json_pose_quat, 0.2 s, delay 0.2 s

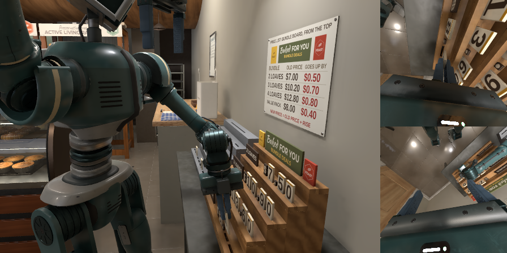R 301 -81 1343, 0 0 -100, 0 100 0, 110. L 401 58 901, 18 -3 -98, 86 49 14, 5. Base. Camera 571 -542 1288, -41 89 -22, 91 42 0
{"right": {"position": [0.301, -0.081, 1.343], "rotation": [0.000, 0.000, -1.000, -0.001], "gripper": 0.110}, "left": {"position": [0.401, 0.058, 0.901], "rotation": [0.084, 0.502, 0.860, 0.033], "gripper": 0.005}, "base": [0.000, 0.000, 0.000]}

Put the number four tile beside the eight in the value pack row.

{"left": {"position": [0.401, 0.058, 0.892], "gripper": 0.000}}
